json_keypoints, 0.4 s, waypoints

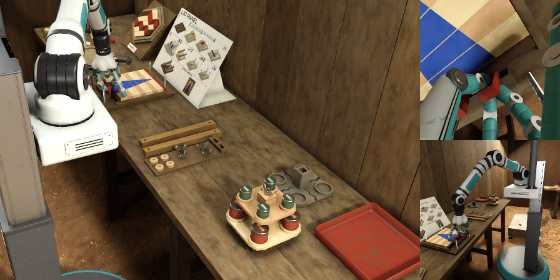R 353 590 862, 5 0 -100, -100 -3 -5, 9, tips 0 -14 146, 100 -32 140, 7 9 145, -7 10 145, -89 -29 145. Base. Camera -169 -1157 1827, 42 72 -56, 88 -47 5
{"arm": {"points": [346.8, 590.3, 981.4, 367.0, 590.1, 862.3, 338.1, 589.4, 860.9], "thumb": [0.0, -13.6, 146.0], "index": [99.7, -32.5, 140.1], "middle": [7.0, 9.5, 145.4], "ring": [-6.9, 9.9, 144.6], "little": [-89.2, -29.1, 144.8]}, "base": [0.0, 0.0, 0.000]}

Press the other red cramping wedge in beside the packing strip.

{"arm": {"points": [345.9, 588.9, 971.1, 367.4, 588.4, 852.0, 335.4, 587.5, 850.5], "thumb": [0.0, 16.7, 122.6], "index": [99.8, -32.5, 139.9], "middle": [-5.0, -12.9, 128.0], "ring": [4.1, -11.0, 128.7], "little": [-89.2, -29.2, 144.8]}, "base": [0.0, 0.2, 0.000]}
